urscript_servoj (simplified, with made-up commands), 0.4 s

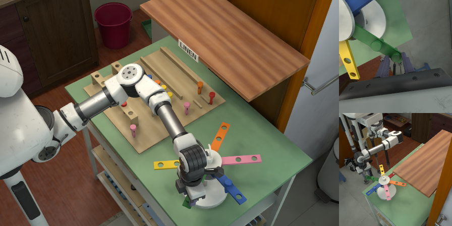R joints 2 108 87 100 72 90 93, 537 -405 193, 0 0 -100, -26 -97 0, 33. Torso joints 632. Camera 84 -879 1411, 39 50 -77, 80 -60 1
servoj([0.0338, 1.8802, 1.5105, 1.7437, 1.2587, 1.5785, 1.6161])
rq_move(178)
set_torso([0.632])

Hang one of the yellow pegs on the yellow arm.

servoj([-0.0706, 1.9328, 1.4316, 1.7638, 1.1915, 1.6324, 1.5906])
rq_move(167)
